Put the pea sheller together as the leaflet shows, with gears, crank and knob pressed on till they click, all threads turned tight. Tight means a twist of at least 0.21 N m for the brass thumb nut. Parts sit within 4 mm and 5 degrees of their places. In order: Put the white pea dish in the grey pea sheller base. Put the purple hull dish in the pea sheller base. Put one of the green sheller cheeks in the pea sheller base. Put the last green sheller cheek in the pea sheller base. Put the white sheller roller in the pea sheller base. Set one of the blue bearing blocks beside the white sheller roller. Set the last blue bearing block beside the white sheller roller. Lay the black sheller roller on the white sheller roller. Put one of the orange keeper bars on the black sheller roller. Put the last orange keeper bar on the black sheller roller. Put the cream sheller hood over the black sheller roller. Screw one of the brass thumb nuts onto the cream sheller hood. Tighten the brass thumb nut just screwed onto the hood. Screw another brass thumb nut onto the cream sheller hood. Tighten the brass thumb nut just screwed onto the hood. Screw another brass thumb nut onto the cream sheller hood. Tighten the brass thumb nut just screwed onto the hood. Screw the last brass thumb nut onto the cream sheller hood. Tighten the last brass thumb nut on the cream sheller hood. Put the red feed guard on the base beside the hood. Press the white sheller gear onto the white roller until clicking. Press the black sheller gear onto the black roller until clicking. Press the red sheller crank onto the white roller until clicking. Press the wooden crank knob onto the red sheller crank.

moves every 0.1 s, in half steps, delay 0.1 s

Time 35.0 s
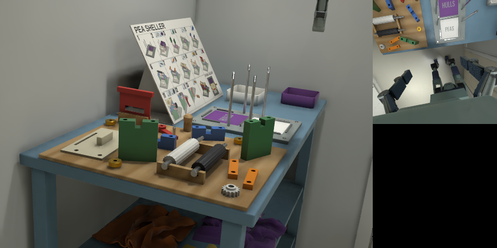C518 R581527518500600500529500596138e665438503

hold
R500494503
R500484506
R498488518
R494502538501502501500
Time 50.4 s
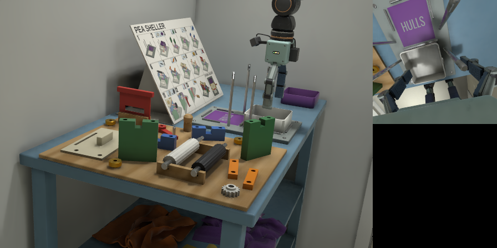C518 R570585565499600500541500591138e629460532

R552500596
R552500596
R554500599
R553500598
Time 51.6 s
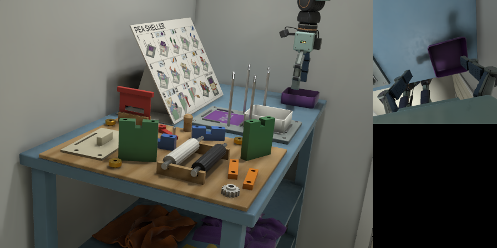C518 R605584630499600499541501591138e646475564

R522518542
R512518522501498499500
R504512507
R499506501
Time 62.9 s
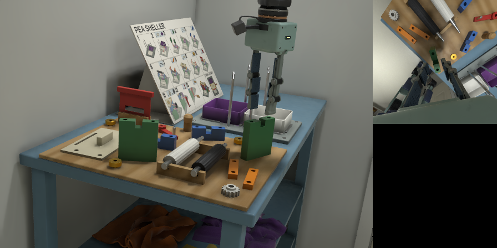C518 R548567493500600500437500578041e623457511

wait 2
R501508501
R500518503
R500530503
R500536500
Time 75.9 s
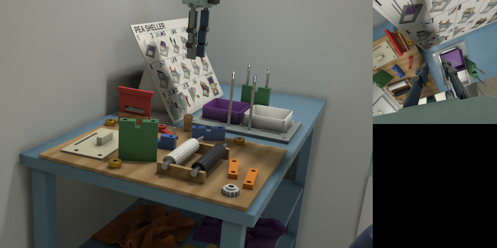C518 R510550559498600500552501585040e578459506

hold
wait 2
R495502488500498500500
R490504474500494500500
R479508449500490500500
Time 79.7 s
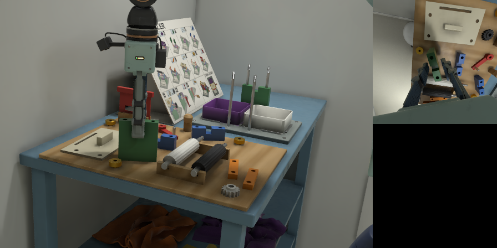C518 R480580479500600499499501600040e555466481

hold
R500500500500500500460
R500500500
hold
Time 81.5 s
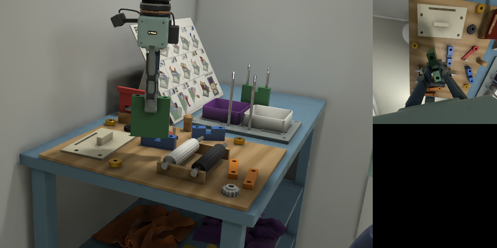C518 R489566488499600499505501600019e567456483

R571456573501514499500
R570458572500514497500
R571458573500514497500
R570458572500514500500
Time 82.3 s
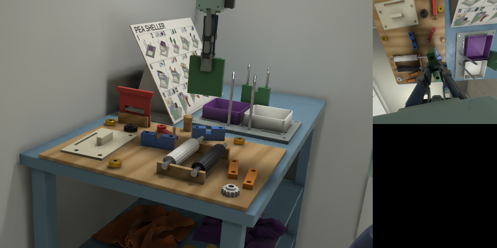C518 R520548520499600499526501596019e592444484

R570460572500512497500
R568460570500514497500
R566460567500514500500
R556464557500512500500
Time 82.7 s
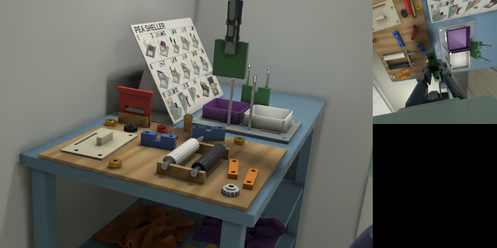C518 R533540534500600499535501594019e598442484

R547474549501510499500
R532492533501506499500
R522506521501504499500
R511510512
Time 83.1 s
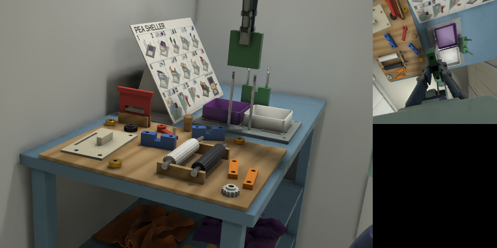C518 R542537543500600499541501591019e601441485

R503508503
R500504500
hold
hold
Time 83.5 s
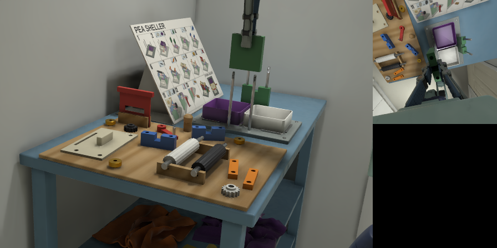C518 R543538544500600500541500591019e601441485

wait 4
R501502499
R500508497500500503500
R500510497
R500508500
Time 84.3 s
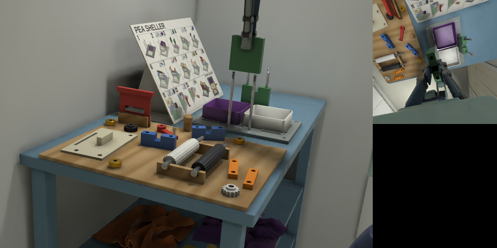C518 R543540544499600500541501591019e601441485

R500508500
R500510500
R500508500
R500508500
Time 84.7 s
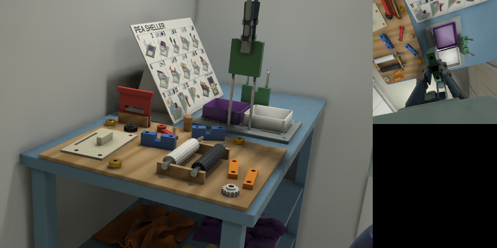C518 R543542544499600500541501591019e601441486

R500508500
R500510500
R500510500
R500508500
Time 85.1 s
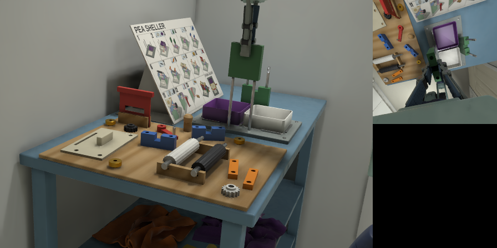C518 R543545544499600500541501591019e600442486

R501508499
R501508499
R500504500
hold
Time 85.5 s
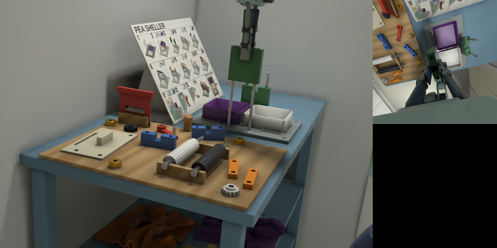C518 R543547544499600500541501591019e600442487

hold
R501510499
R500524500
R500540500
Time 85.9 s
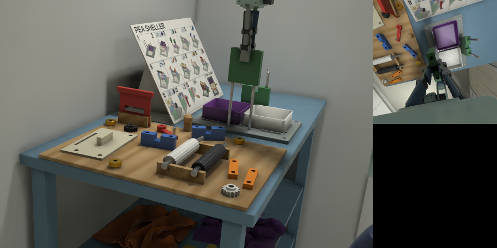C518 R543549544499600500541501591019e599442488

R499550499
R499554499e489510523
R500554500
R500556500
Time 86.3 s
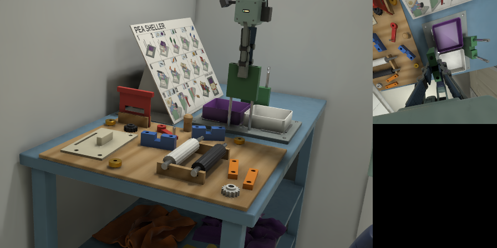C518 R543561544499600500541501591019e596445493

R500554500
R500554497
R500550500
R500544500
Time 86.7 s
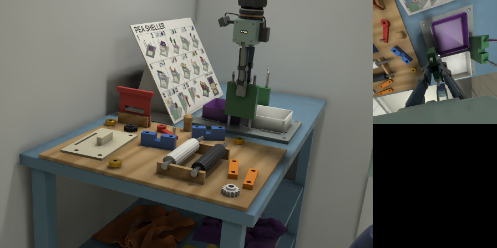C518 R543572544499600500541500591019e593447496

R500536500
R500522500
R500512500
hold
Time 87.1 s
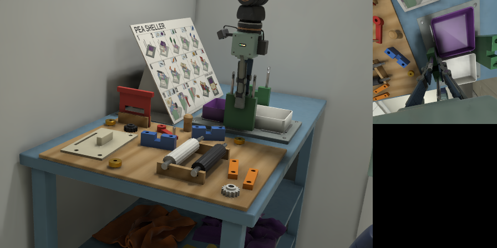C518 R543580544499600500541501591019e589450500

hold
R501502499500500500521
hold
hold
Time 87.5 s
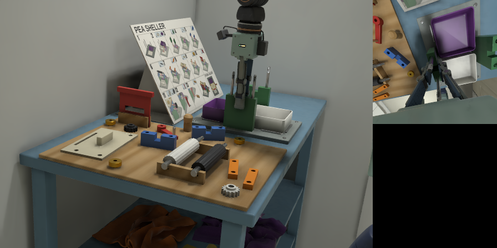C518 R543580544499600499541501591022e589450500

hold
hold
hold
R500498500
R500488500
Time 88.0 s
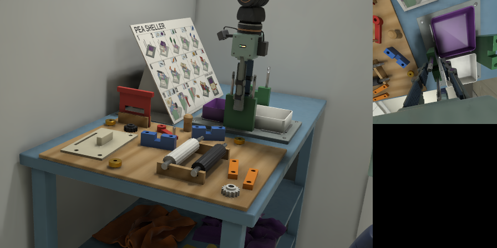C518 R543580544499600500541501591040e589450500

R500472500
R499448499
R497426497500504500500
R491412487500510500500
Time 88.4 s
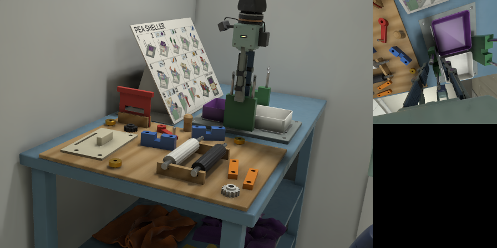C518 R543569544499600500542501591040e593446495

R483414472500520500508
R470436452500534500500
R460464431499546499500
R452496420499554499500
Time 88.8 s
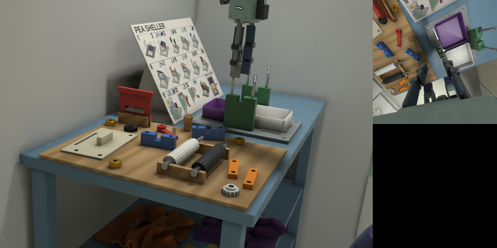C518 R537555533499600500563500578048e597442486

R448518415497558500500
R447528414497560500500
R445530409499562501500
R445530409500562500500
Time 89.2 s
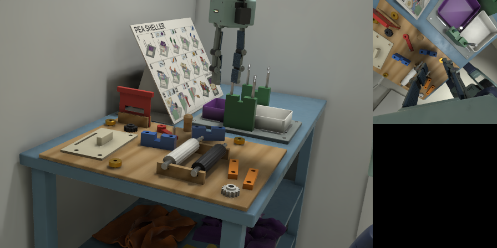C518 R525560514499600500591501542048e591443481

R449528414500560500500
R448528415499560501500
R447530411499562501500
R448528412499560501500
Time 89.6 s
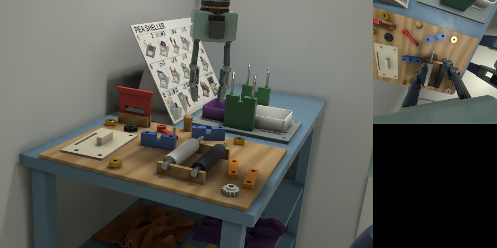C518 R514566495500600500600500497048e582446476

R450528421499556501500
R461534436499546501500
R470542449499536501500
R483544472499520501500
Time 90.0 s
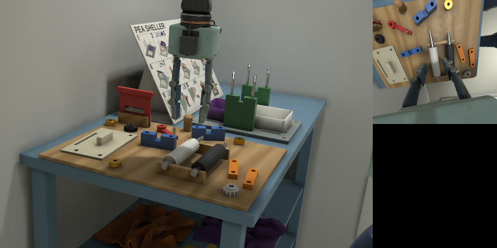C518 R505574480500600499593500463048e573450471

R492540488499508501500e477516504
R497528497e485510508
R500514500e494504505
R500504500501500501500
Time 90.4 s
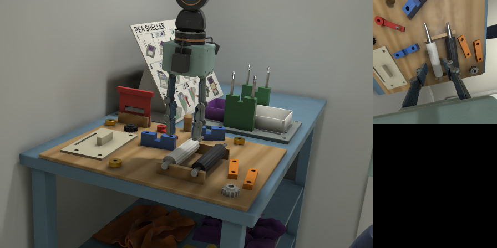C518 R504580478499600499591500460048e569453471

hold
R500498500500500500500
hold
hold
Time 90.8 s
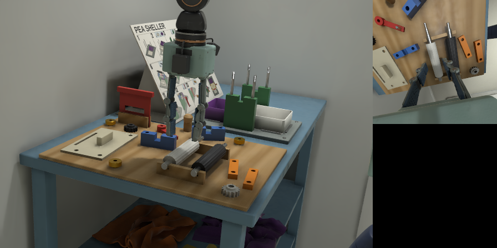C518 R504580479499600499591500459048e569452471

hold
R501512501
R503526503
R503540503501502499500
R501546501
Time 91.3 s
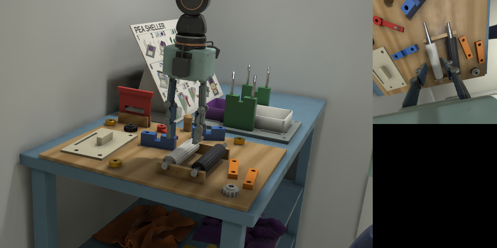C518 R504584479499600499591500459048e567454472

R500538500500500500500
R500526500
R500512500
hold
